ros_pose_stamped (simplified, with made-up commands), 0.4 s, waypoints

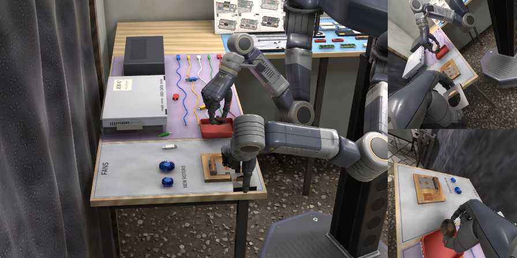R 422 -119 75, 0 0 -100, 91 41 1, 25, tips 15 19 124, 15 74 125, 6 45 63, -10 43 56, -22 42 51. L 524 222 101, 0 0 -100, 35 94 -1, 51, tips 15 -14 124, 23 -80 125, 6 -80 125, -11 -42 56, -22 -42 51. Base. Camera 1071 1138 896, -35 -78 -52, -91 41 0
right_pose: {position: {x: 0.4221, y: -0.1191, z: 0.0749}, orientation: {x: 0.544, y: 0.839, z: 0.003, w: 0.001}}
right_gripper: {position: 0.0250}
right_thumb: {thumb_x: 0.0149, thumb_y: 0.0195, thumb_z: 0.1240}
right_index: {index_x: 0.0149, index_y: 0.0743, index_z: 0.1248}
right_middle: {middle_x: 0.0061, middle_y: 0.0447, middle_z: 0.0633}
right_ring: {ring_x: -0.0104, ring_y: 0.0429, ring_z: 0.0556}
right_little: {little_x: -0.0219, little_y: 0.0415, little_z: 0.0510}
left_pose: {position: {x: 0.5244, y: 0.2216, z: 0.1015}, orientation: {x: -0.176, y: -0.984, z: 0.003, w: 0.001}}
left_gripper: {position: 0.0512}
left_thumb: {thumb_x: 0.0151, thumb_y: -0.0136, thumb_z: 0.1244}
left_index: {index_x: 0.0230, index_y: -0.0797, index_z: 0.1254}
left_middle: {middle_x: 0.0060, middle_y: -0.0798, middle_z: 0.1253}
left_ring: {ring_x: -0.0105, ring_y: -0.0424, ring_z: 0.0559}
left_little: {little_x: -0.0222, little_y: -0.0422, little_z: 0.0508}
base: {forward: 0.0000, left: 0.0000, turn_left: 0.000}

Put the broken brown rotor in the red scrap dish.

right_pose: {position: {x: 0.4088, y: -0.1565, z: 0.0614}, orientation: {x: 0.557, y: 0.830, z: -0.003, w: 0.000}}
right_gripper: {position: 0.0098}
right_thumb: {thumb_x: 0.0150, thumb_y: 0.0309, thumb_z: 0.1222}
right_index: {index_x: 0.0161, index_y: 0.0636, index_z: 0.1230}
right_middle: {middle_x: 0.0061, middle_y: 0.0448, middle_z: 0.0632}
right_ring: {ring_x: -0.0107, ring_y: 0.0433, ring_z: 0.0554}
right_little: {little_x: -0.0214, little_y: 0.0415, little_z: 0.0509}
left_pose: {position: {x: 0.5244, y: 0.2213, z: 0.1017}, orientation: {x: -0.176, y: -0.984, z: 0.002, w: 0.001}}
left_gripper: {position: 0.0364}
left_thumb: {thumb_x: 0.0181, thumb_y: -0.0596, thumb_z: 0.1084}
left_index: {index_x: 0.0213, index_y: -0.0562, index_z: 0.1205}
left_middle: {middle_x: 0.0054, middle_y: -0.0563, middle_z: 0.1182}
left_ring: {ring_x: -0.0105, ring_y: -0.0434, ring_z: 0.0559}
left_little: {little_x: -0.0217, little_y: -0.0418, little_z: 0.0511}
base: {forward: -0.0001, left: 0.0000, turn_left: 0.000}
